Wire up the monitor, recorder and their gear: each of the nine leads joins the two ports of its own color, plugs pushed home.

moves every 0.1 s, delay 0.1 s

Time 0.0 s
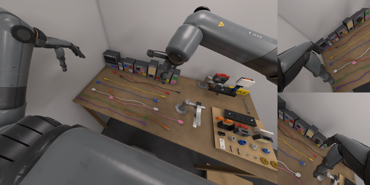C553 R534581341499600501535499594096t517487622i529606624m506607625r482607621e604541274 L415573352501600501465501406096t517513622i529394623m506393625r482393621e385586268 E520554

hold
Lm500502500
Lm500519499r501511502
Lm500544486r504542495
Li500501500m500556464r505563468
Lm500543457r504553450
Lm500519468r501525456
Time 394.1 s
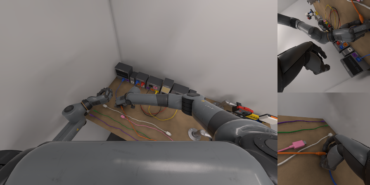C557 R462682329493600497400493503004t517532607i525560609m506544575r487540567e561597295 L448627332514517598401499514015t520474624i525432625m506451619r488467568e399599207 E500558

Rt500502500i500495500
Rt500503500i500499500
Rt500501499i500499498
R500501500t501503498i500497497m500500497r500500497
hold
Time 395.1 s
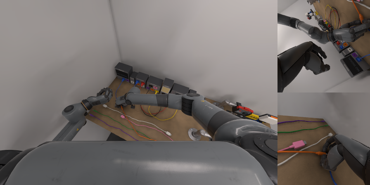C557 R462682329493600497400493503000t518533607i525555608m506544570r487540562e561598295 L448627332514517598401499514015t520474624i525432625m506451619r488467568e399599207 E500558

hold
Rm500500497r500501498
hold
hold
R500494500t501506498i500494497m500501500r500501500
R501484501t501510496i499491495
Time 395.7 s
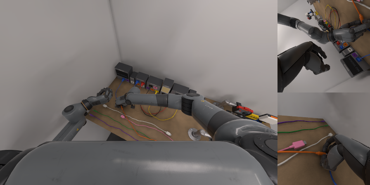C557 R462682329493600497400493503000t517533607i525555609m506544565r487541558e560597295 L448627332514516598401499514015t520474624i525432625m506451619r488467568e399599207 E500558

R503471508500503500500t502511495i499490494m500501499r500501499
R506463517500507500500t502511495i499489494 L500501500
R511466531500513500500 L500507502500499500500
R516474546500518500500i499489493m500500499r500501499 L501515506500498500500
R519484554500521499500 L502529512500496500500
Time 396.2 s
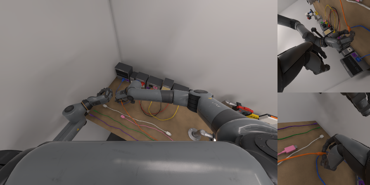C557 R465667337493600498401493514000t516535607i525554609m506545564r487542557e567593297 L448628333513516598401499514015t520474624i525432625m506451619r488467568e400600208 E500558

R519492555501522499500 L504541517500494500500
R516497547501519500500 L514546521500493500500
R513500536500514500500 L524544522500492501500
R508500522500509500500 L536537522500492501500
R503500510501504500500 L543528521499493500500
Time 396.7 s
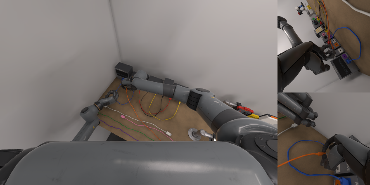C557 R474663363493600500412494548000t516535607i525554609m506545564r486543557e566592298 L454649342502516599400499502015t520474624i525432625m506451619r488467568e416613214 E500558

L540518517499494500500
L532511512499495501500
R500500499 L519506507
L508503503500499500500
L502501500
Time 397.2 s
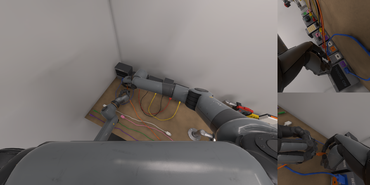C557 R475663366493600501414494551000t516535607i525554609m506545564r486543557e565593298 L472658351492516598400498493015t520474624i525432625m506451619r488467568e435620222 E500558

hold
hold
hold
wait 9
Rt504511495i499489493
hold
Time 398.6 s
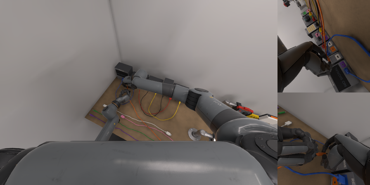C557 R475663365493600501414494551000t516535607i525554609m506545564r486543557e565593298 L473659351492516598400499492015t520474624i525432625m506451619r488467568e436620222 E500558

hold
hold
hold
hold
hold
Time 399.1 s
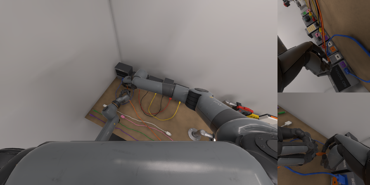C557 R475663366493600501414494551000t516535607i525554609m506545564r486543557e565593298 L473659351492516598400499492015t520474624i525432625m506451619r488467568e436620222 E500558

L503503504501500500500
L506506508503500500500
L507507513503500500500
L507507515503500500500
L504505511
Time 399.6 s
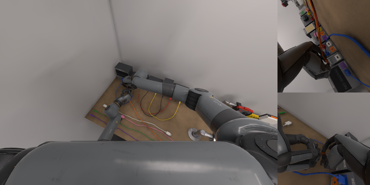C557 R475662366493600501414494551000t516535607i525554609m506545564r486543557e565593298 L475661355492512599400499492015t520474624i525432625m506451619r488467568e441621225 E500558

L502502505
L500500502
hold
hold
hold
hold
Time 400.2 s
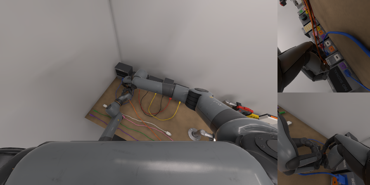C557 R475663366493600501414494551000t516535607i525554609m506545564r486543557e565593298 L476662357492511599400499492015t520474624i525432625m506451619r488467568e443622229 E500558

Lt500490500i499508500
Lt500487499i498516495
Lt500488499i498516495
Li499515494
Lt501493499i499515493
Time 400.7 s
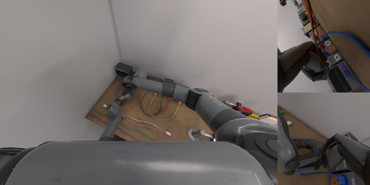C557 R475662365493600501414494551000t517535607i525554609m506545564r486543557e565593298 L476662357492511599400499492001t520464624i524443623m506451619r488467568e443622229 E500558

Lt502489498m500499501
Lt502484496i499515493
Lt503480493i499514492m500498502
Lt503478491m500497502
Lt503477490m500497502
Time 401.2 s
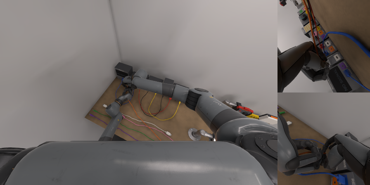C557 R475662366493600501414494551000t517535607i525554609m506545564r486543557e565593298 L476662357492511599400499492000t520464625i524446622m506451619r488467568e443622229 E500558

Rt504511495i499488492
hold
Rt503508496i499491494
Rt501503499i500497498
R500499500t500499500i500501500 L500499500
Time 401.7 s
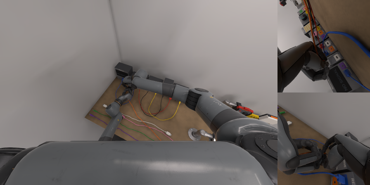C557 R475663365493600501414494551000t517535607i525554609m506545564r486543557e565593298 L476662357492511599400499492000t520461624i524444622m506450620r488467568e443622229 E500558

R500498500t500499500
Rt500498500i500502500 L500498500
R500499500t500498500i500503500
R500497500t501494500i501508500m500500502r500499501 L500499500
R501492502t500487501i501513500m500499505r500499505 L500499500
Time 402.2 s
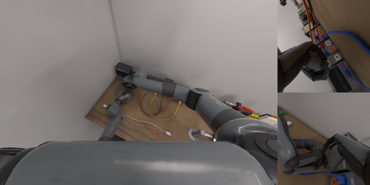C557 R475662366493600501414494551002t516532607i525557609m506545564r486543557e566592298 L476662357492511599400499492000t520461624i524444622m506449621r488467568e443622229 E500558

R504486503t501484500i501512499m500500506
R516480503t501486500i501508500m500500506r500499505
R530476502t500497500m500500506r500499505e531486501
R534479500t500504500i500501500r500499504
R530486498t500506500m500500503r500499503 L502500500
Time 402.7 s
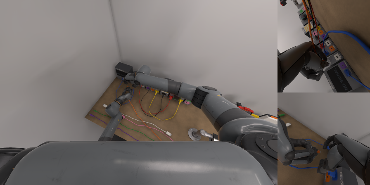C557 R482653367493600501414494551025t517516608i526571609m506544572r487541563e574589299 L476661357492511599400499492000t520461624i524444622m506449621r488467568e443622229 E500558

R519493498r500499502 L503501501499503503500
R507497500m500500501 L506503504499507506500
R501500501 L512507508498513510500
R500501501 L518510511497517515500
L521512513497520517500
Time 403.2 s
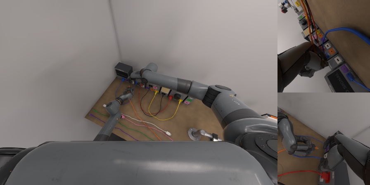C557 R491649367493600501414494551019t517522608i526571609m506544575r487540567e582586297 L480663359502512599401490504000t520461624i524444622m506449621r488467568e435622234 E500558

R500501500 L522514515497521517500
L519516519497516514500
R500501500 L516517521498510510500
L511512516499506505500
L506506508
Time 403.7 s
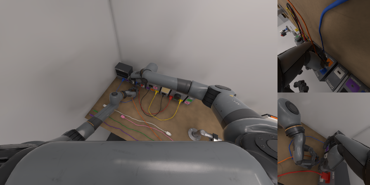C557 R491650367494600501414494551019t517522608i526571609m506544575r487540567e582586297 L492672367528521594413465534000t520461624i524444622m506450620r488467568e424617259 E500558

L502502503
hold
hold
hold
hold
L501500500
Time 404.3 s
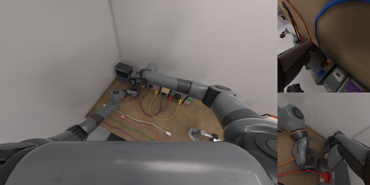C557 R491650367493600501414494551019t517522608i526571609m506544575r487540567e582586297 L493674369530521593414464536000t520461624i524444622m506450620r488467568e426616262 E500558

hold
L501500500
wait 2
L501500501
L502500501500498500500
L504500501500497500500
L504499501500497500500
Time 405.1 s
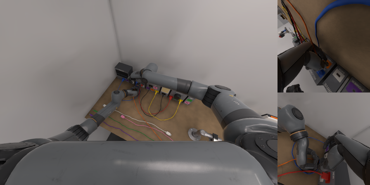C557 R491650367493600501414494551019t517522608i526571609m506544575r487540567e582586297 L494674369528521593413464534000t520461624i524444622m506450620r488467568e426617262 E500558

L504499501501498500500
L503500502
L502501503500499500500
L502500503
L502500503
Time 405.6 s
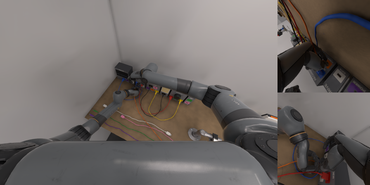C557 R491650367493600501414494551019t517522608i526571609m506544575r487540567e582586297 L496674370526521594412464532000t520461624i524444622m506450620r488467568e429617262 E500558

L501500504
L501500504t501498499m500503498
Lm500504497
Lt501495499m500504497
L501499502t501489497
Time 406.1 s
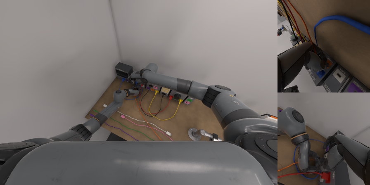C557 R491650367493600501414494551019t517522608i526571609m506544575r487540567e582586297 L496674371526521594412464532000t520466624i524448620m506453618r488467568e430617263 E500558

Lt501483496m500499501
Lt502479493m500497503
hold
hold
Lt499494498m500498501
